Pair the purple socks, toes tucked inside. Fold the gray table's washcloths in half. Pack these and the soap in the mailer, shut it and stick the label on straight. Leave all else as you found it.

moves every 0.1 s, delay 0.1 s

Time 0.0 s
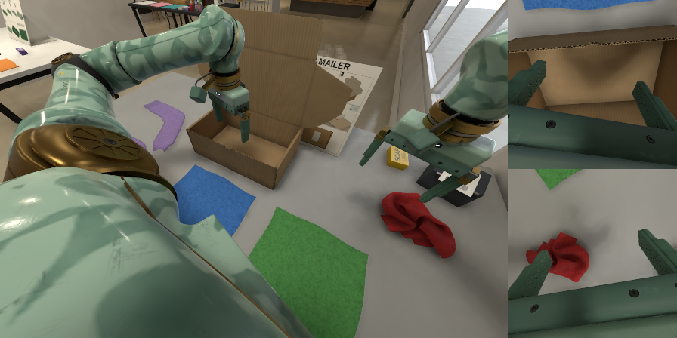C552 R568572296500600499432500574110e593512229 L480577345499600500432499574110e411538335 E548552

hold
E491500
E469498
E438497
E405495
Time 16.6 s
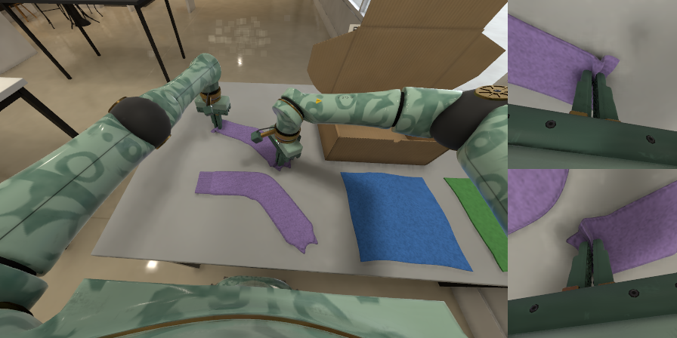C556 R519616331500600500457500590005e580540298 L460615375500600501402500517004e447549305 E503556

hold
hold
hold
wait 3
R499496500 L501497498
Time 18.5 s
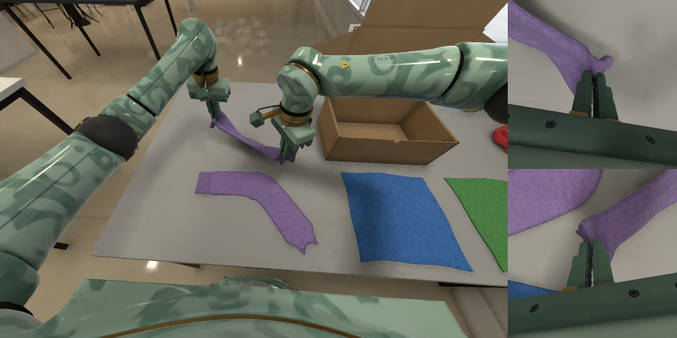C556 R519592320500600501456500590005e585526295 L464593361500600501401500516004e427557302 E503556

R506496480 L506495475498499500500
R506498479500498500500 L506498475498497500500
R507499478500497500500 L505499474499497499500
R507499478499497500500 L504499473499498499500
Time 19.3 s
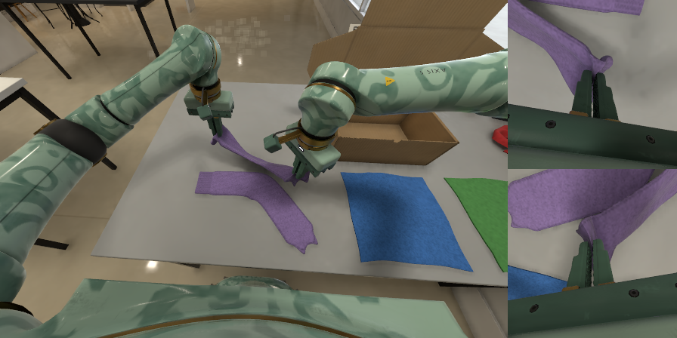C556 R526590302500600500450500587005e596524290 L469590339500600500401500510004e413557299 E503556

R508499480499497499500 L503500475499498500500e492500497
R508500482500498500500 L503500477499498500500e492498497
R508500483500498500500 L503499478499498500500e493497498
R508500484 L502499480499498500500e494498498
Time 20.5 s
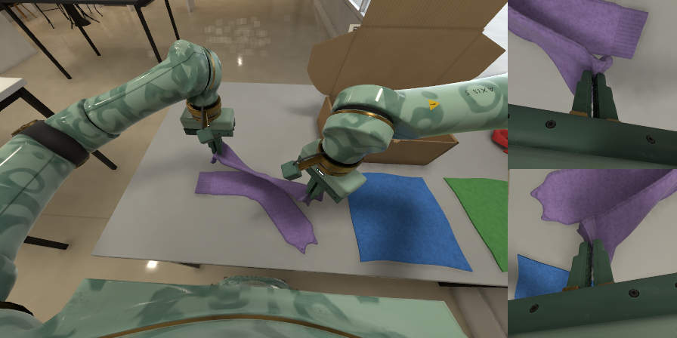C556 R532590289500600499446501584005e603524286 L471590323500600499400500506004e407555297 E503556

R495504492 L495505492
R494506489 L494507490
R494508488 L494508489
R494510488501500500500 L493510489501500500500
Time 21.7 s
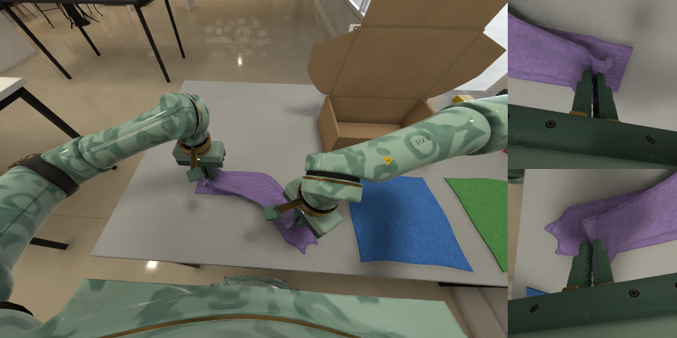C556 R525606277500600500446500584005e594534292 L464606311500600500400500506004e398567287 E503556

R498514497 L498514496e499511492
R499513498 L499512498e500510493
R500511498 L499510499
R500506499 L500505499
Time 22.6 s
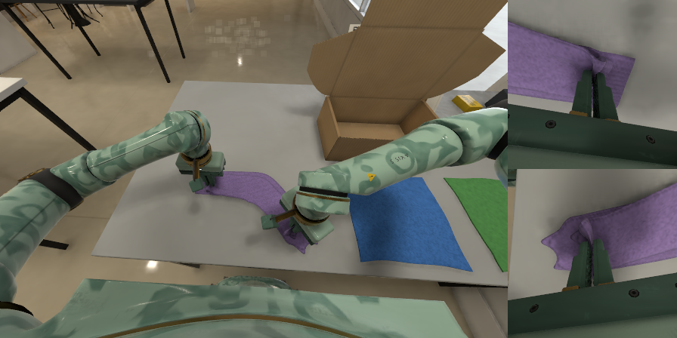C556 R524613276500600500446500584005e592540292 L463613310500600500400500506004e398573283 E503556

R502500496500500500515 L495500500500500500514
R503500494 L493500500
R504500493500501500511 L493500500500500500510
R503499494 L494500500
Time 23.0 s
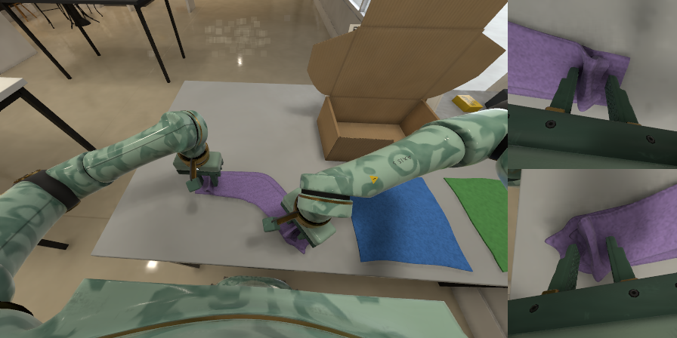C556 R525613274500600500446500584034e593540292 L461613310500600500400500506035e396573282 E503556

R503499495500500500500 L495499500
R502499496 L496498500
R502498497500500500504 L497498500500500500504
R502496498 L497497500
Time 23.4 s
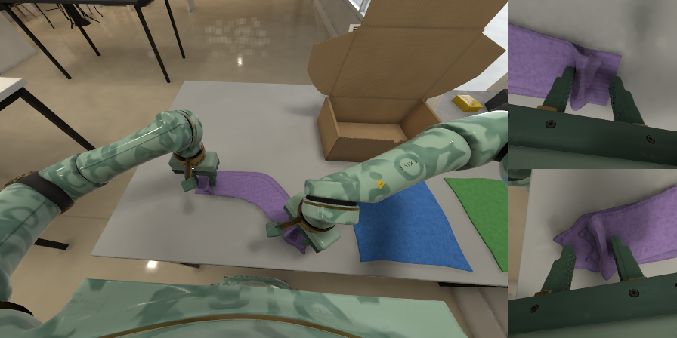C556 R526613272500600500447500585045e594540292 L459613310500600500400500506045e394573281 E503556

R501495498 L497495500
R501494497 L498494500
R501493497500500500504 L498493499500500500504
R500493499 L498492499
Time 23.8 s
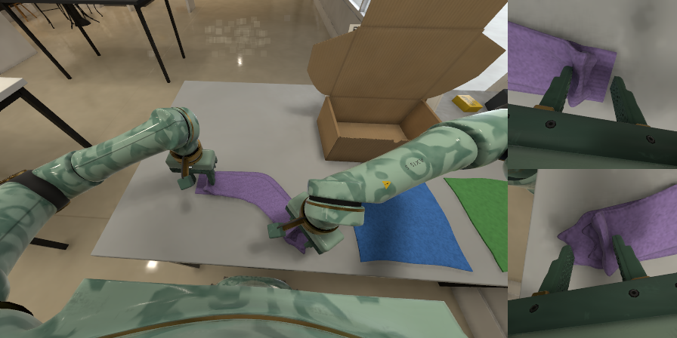C556 R527611271500600500447500585049e595539291 L458611310500600500400500506049e393571281 E503556

R500493500 L499492499
R500495500 L499491500
L499491500
L500494499
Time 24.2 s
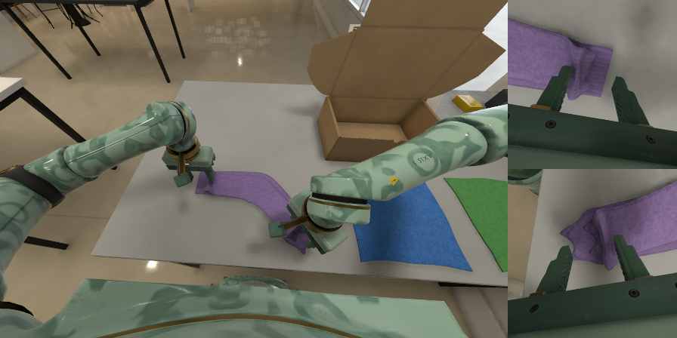C556 R527608271500600500447500585053e595537291 L457608310500600500400500506053e392568282 E503556

L500498499500500500503
hold
hold
hold
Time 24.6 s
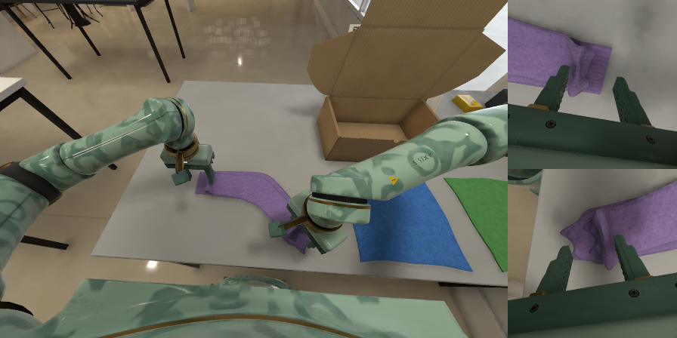C556 R527608271500600500447500585053e595537291 L457606310500600500400500506056e392567283 E503556

hold
R500500500 L500500501
R500500502 L500499503 B498500500
R500499504 L500499504 B495500500
R500499506 L501499505e504503501 B493500500
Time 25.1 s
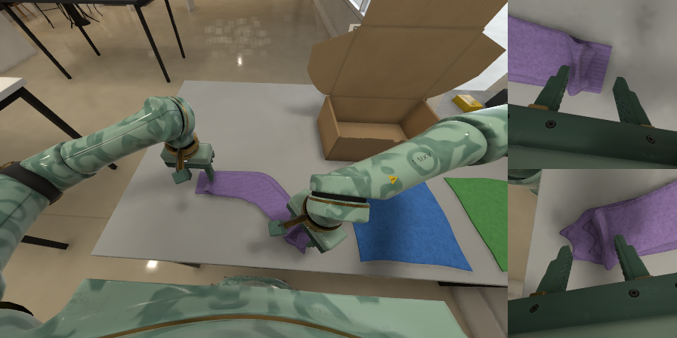C556 R527608272500600500447500585053e595537291 L457606311500600500400500506056e392567283 E503556

R501499508 L501499507e505504502 B492500500
R501500510 L501500510 B490500500
R501500511 L501500512 B488500500
R501499512 L500499512 B487500500
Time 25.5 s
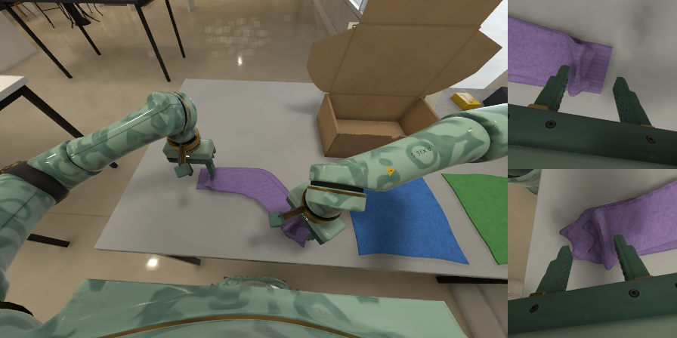C556 R527608276500600500447500585053e596536291 L457606315500600500400500506056e394568284 E503556

R501499513 L501499513 B486500500
R501500514 L501499514 B485500500
R501500515 L501499515 B485500500
R500499514 L501499515 B485500500
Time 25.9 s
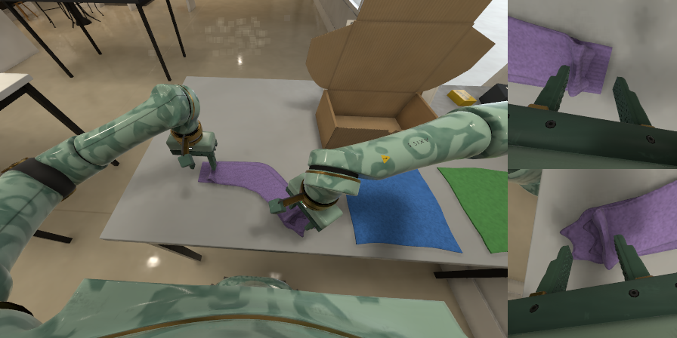C556 R528608282500600500447500585053e597535291 L457606321500600500400500506056e396568287 E503556

R500499514 L501500514 B485500500
R501499514 L500500513 B485500500
R501499512 L501499512e508503503 B487500500
R501499511 L501499511 B488500500
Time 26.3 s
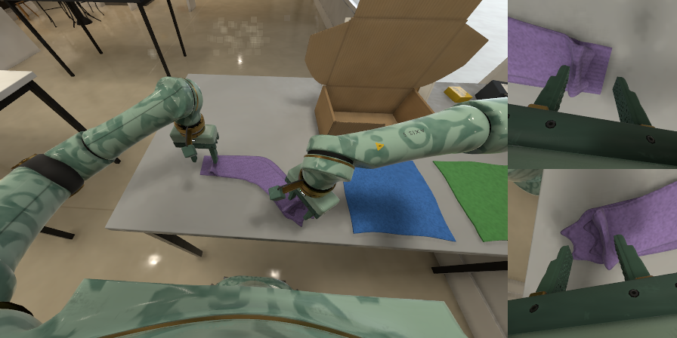C556 R528608289500600500447500585053e598534291 L458606328500600500400500506056e399567289 E503556

R501500511 L500500510 B489500500
R500500508 L500499508 B491500500
R500499505 L500499506 B494500500
R500500504 L501500504 B496500500
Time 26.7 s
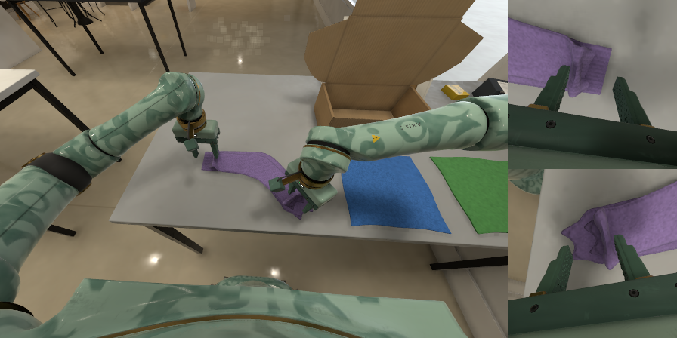C556 R528608293500600500447500585053e598534290 L458606332500600500400500506056e402568290 E503556

hold
L500499500
hold
R500499500
hold
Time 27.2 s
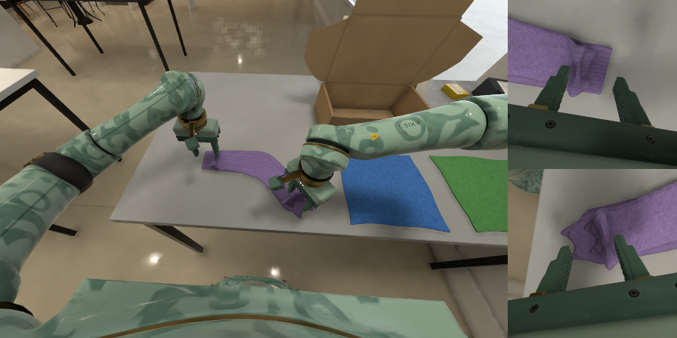C556 R528608294500600500447500585053e598534290 L458606332500600500400500506056e402568290 E503556

hold
L498498500
R500501501 L490493501
R499502502 L481488501
R498502502 L473485502
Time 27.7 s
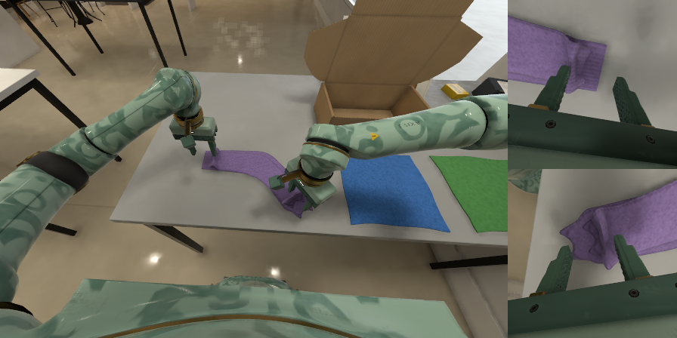C556 R528609294500600500447500585053e598534290 L455604333500600500400500506056e401567289 E503556

R499503503 L467484502
R499504502 L463486502e478491488
R499504501500499500500 L461489501e478494486
R500504501 L461493499e478494484
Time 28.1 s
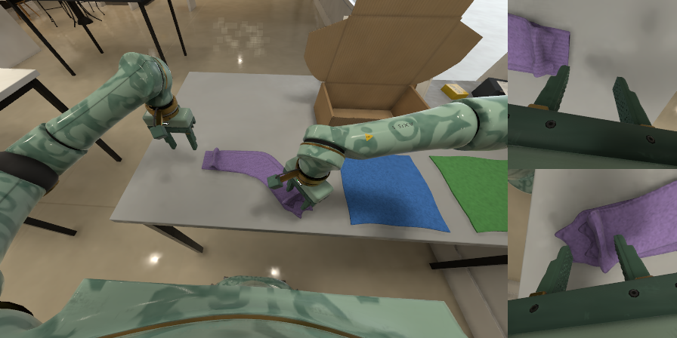C556 R527610295500600500446500584053e597535290 L440598334501600500400501506056e391562285 E503556

R500504501 L462495498e480495484
R500503500 L467496497
R500503499 L473498497
L484499498
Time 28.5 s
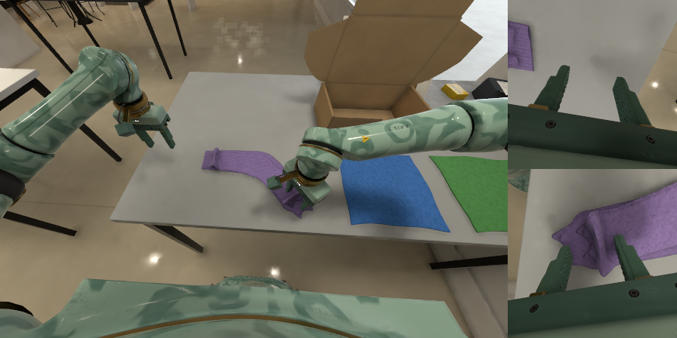C556 R527612296500600500446500584053e597536290 L424596333501600500400501506056e383560278 E503556

R500500500
hold
hold
hold
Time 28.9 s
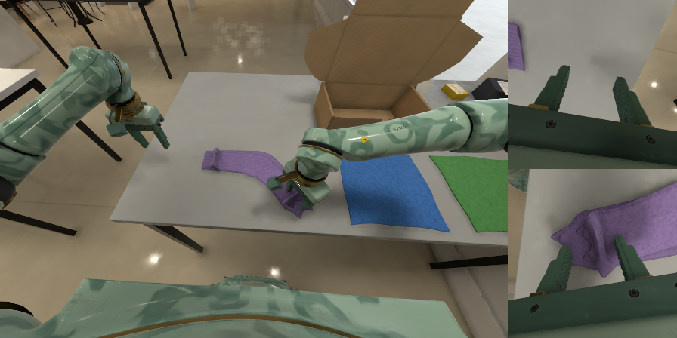C556 R527612296500600500446500584053e597536290 L422596333500600500400500506056e380559276 E503556

hold
hold
R500499499
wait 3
R500503499501500500500
R500508499503501501500
R500509500503501502500
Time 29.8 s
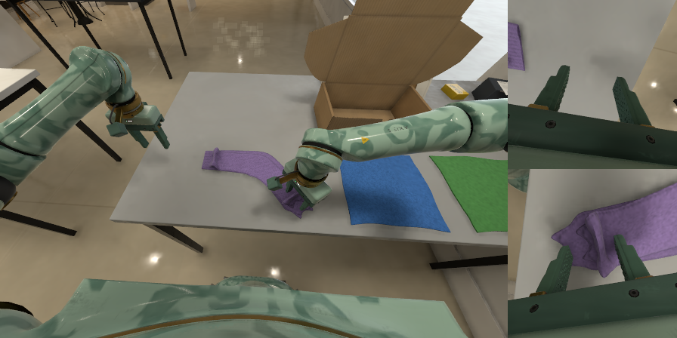C556 R527613295500600501446500584053e597536290 L422596333500600500400500506056e381559276 E503556

R500505500
R500503500
R500502500
R500502500
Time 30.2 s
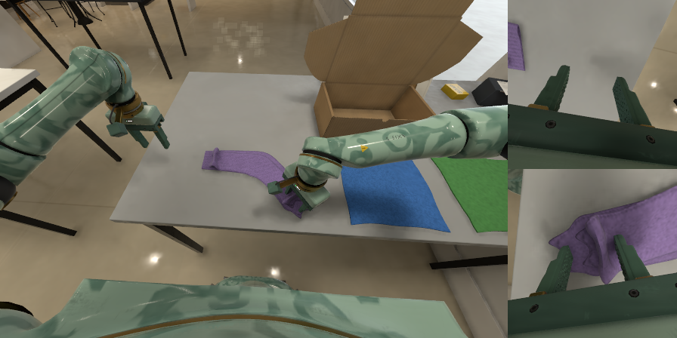C556 R527616296498600503447496585053e597539290 L422596333500600500400500506056e381559276 E503556

R500503500
hold
R500502500
R500502500500500500495
hold
R499502501500500500495
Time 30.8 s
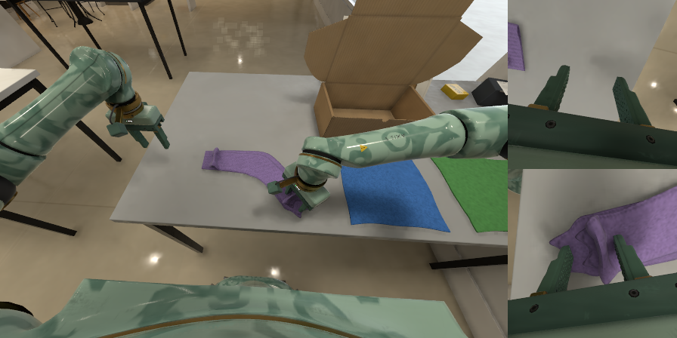C556 R527616296498600503447497584049e597539290 L422596333500600500400500506056e381559276 E503556

hold
R499502501500500500494
hold
R500502501500500500495
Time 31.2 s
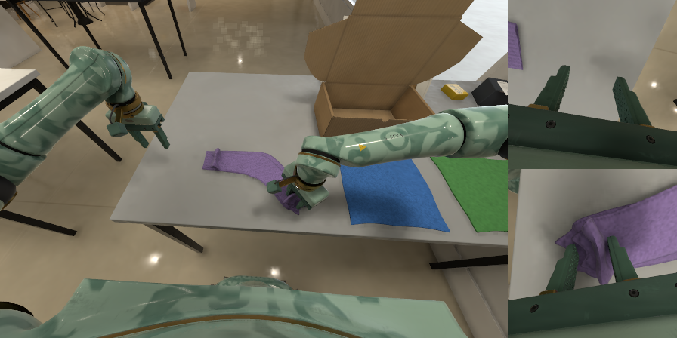C556 R527616296498600503447497584038e597539290 L422596333500600500400500506056e381559276 E503556

R499502501
R499501501500500500492
hold
R500502501500500500496
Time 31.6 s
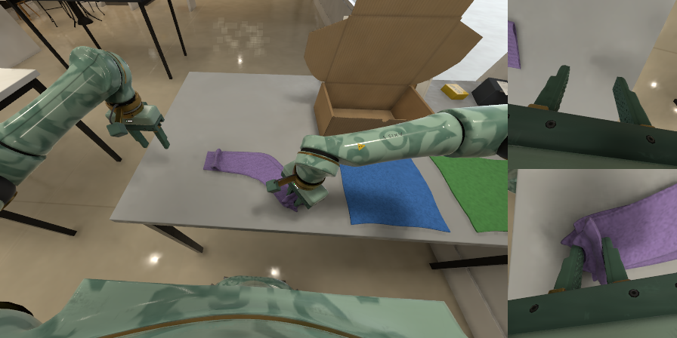C556 R526616297498600503447496584025e596539290 L422596333500600500400500506056e381559276 E503556

hold
R499502501500500500494
hold
R500502501499500500495
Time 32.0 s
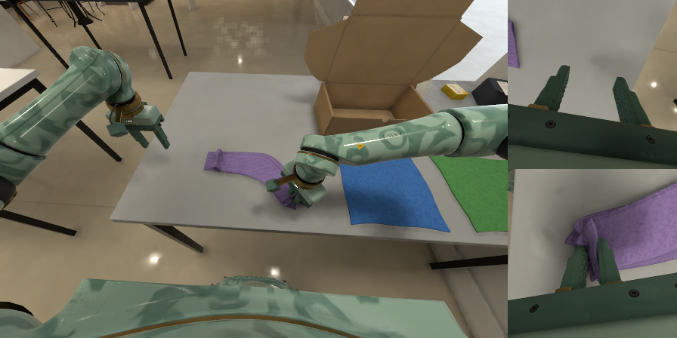C556 R526616297498600504447496584015e596539291 L422596333500600500400500506056e381559276 E503556

R499502501
R499502501500500500497
hold
R500502501
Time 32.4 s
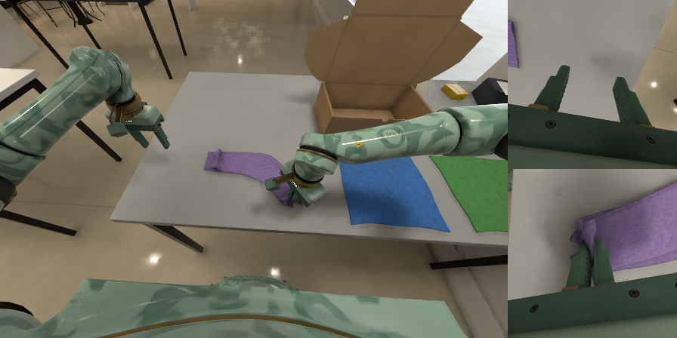C556 R526616298498600503447496584006e596539291 L422596333500600500400500506056e381559276 E503556

hold
R500502501
hold
hold
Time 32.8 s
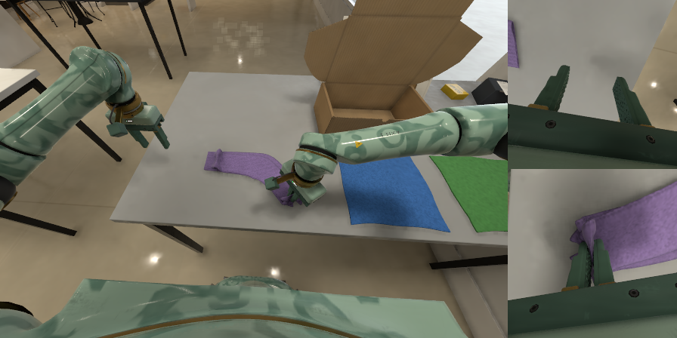C556 R526616298498600503447496584006e596539291 L422596333500600500400500506056e381559276 E503556

R500502500
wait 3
R500496500499500499500
R499492500
R498488501498500499500
R499485502498500498500
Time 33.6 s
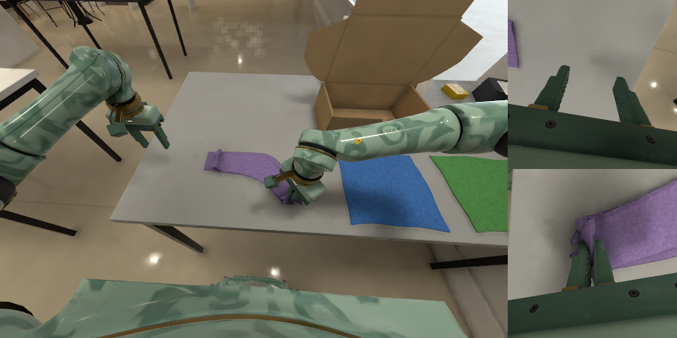C556 R525614298499600502447497584006e595537291 L422596332500600500400500506056e381559276 E503556

R498484504498499498500
R496483505497498498500
R495482507497498498500
R494482509497497498500
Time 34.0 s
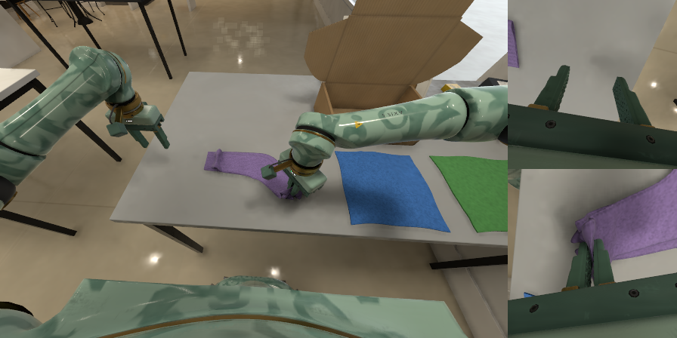C556 R524607300501600499445502584006e593533292 L422596333500600500400500506056e380559276 E503556

R493484510496497498500
R492487511496497498500
R492489512496496498500
R492490513496496498500
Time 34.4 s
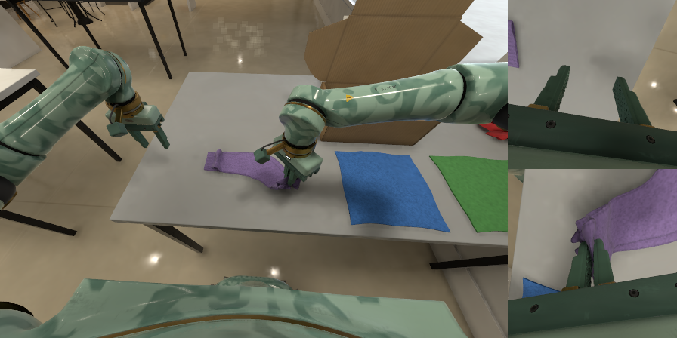C556 R521600305505600493442508581006e588528295 L422596333500600500400500506056e381559276 E503556

R492491514496496498500
R492493513496496498500
R492495513496496498500
R492496512496496498500
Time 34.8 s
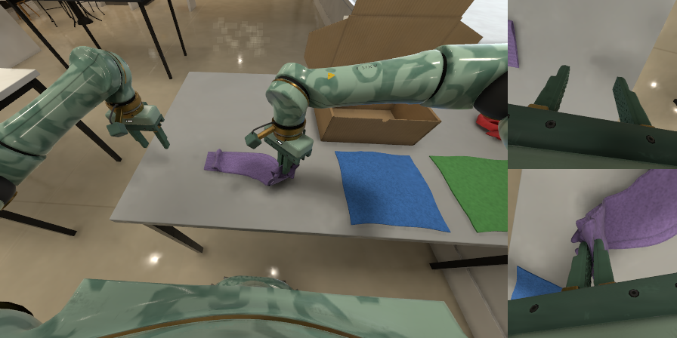C556 R518596311508599487437515576006e580525297 L422596333500600500400500506056e381559276 E503556

R493497511497497499500
R494497509498498499500
R497498505
R499500501500499500500
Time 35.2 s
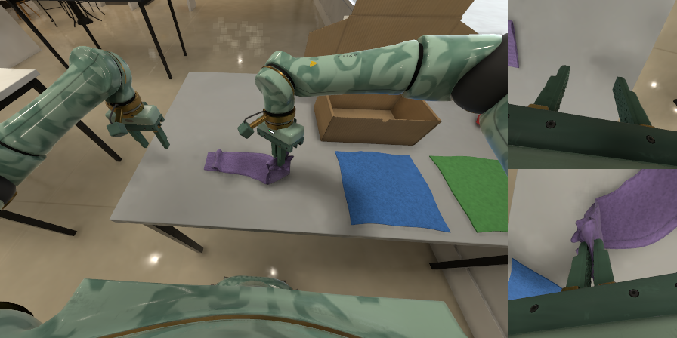C556 R514595316511598482434521573006e573524299 L422596333500600500400500506056e381559276 E503556

R500500500
hold
hold
R497500502499499498500
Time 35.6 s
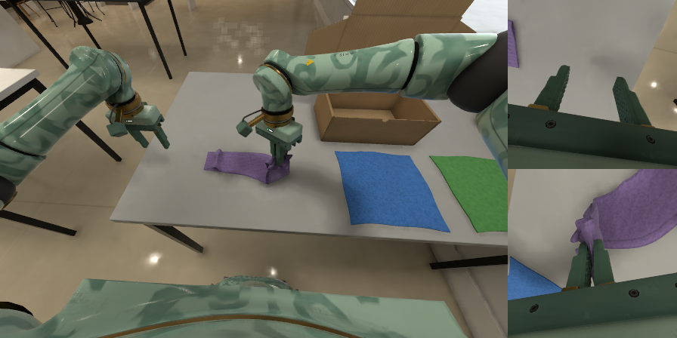C556 R514595317511598482434521572006e573524299 L422596333500600500400500506056e381559276 E503556

R494501505498498497500
R492502506497497496500
R491502507497496495500
R490503507497495494500
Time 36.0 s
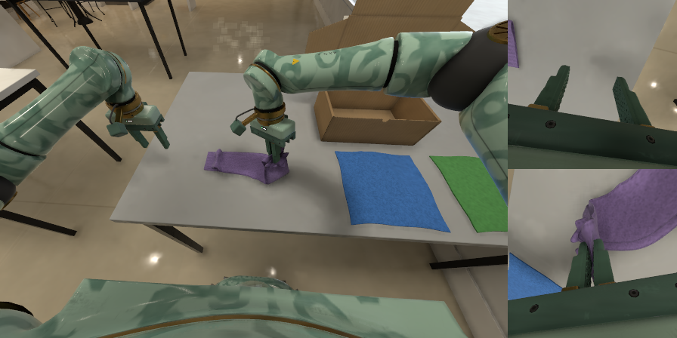C556 R511596319517596479433527569006e566523300 L422596333500600500400500506056e381559276 E503556

R490504507496495494500
R490505508496496494500
R489506508497496494500
R489508507497495495500
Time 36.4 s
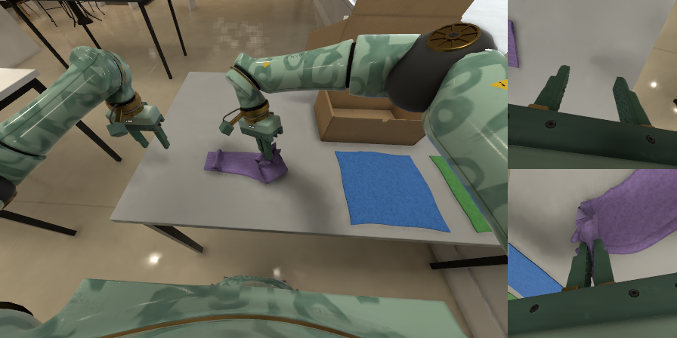C556 R507598323527593475431537562006e552524300 L422596333500600500400500506056e381559276 E503556

R489510507497495495500
R489511507498496495500
R489512506498496496500
R491512506498496496500
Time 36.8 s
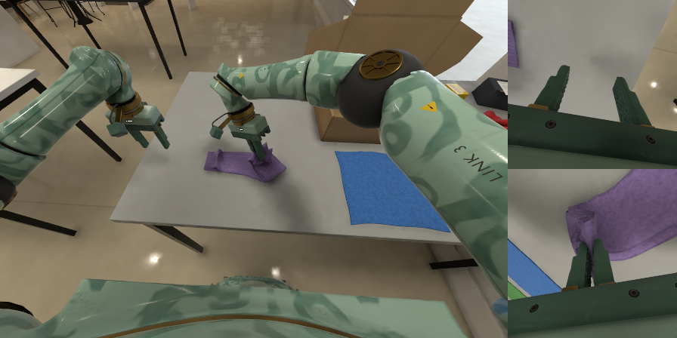C556 R502603326536589473430545555006e537529298 L422596333500600500400500506056e381559276 E503556

R493511505498497496500e472524489
R495509503499498497500e481524491
R498507501499499499500e489519494
Re495510497
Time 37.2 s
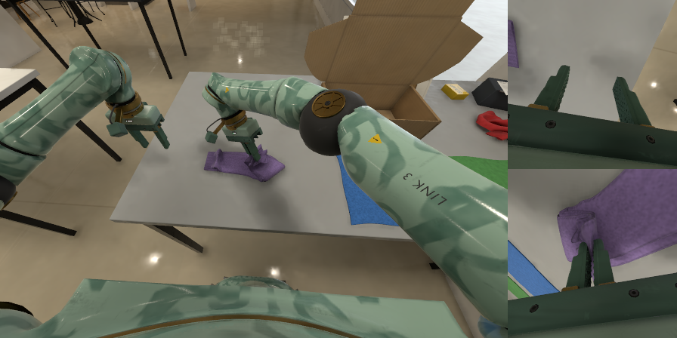C556 R499607328541587472430550551006e525539294 L422596333500600500400500506056e381559276 E503556

hold
hold
R500500500
hold
hold
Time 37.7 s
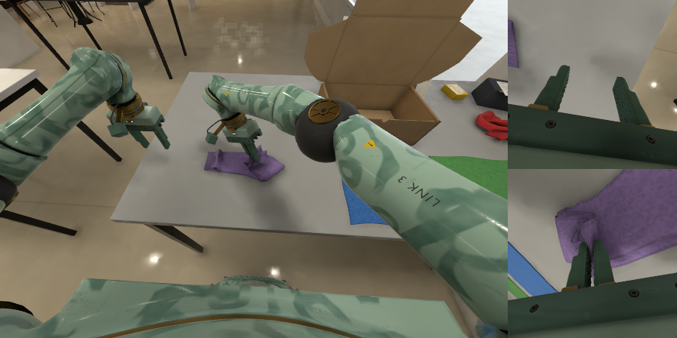C556 R499608328541587471430550551006e524542293 L422596333500600500400500506056e381560276 E503556

R500504500502499503500
R499507500504499507500
R499508500505499509500
R499507500505499509500
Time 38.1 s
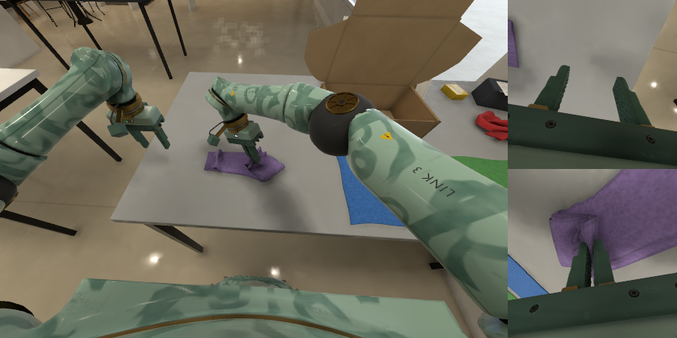C556 R498610329536590475426543552006e530541295 L422596333500600500400500506056e381560276 E503556

R499504500503499505500
hold
hold
R500499499500500501500
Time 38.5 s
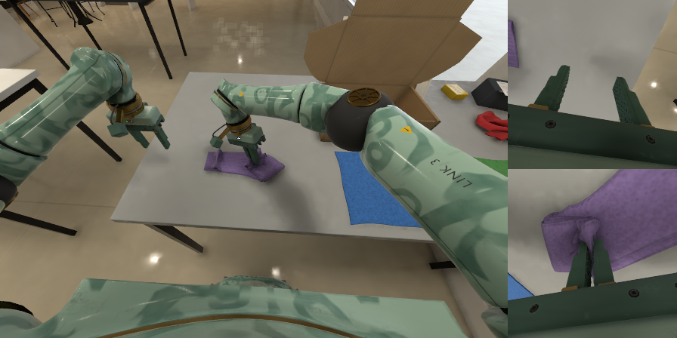C556 R498612329530593479423537553006e537541298 L422596333500600500400500506056e381560276 E503556

hold
R500500500
hold
hold
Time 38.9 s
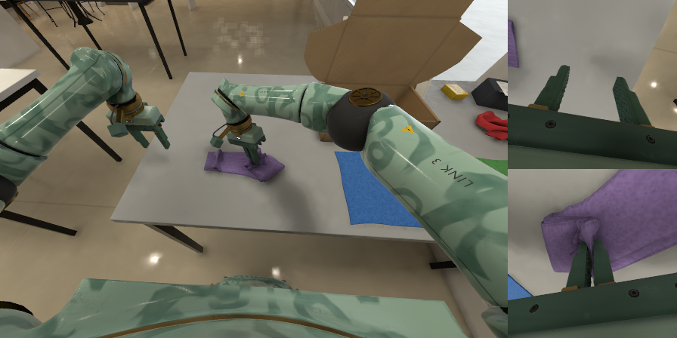C556 R498612329530593479423536553006e538541298 L422596333500600500400500506056e381560276 E503556

R500497499501500500515
R500496499501500500520
R500496500
R500497500
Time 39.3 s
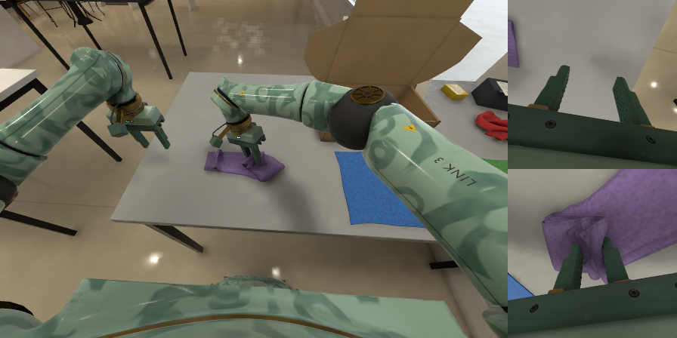C556 R498611329530593480423536553026e538541298 L422596333500600500400500506056e381560276 E503556

R500497500501500501500
R499496500
R499494500501500501500
R498493500501500501500
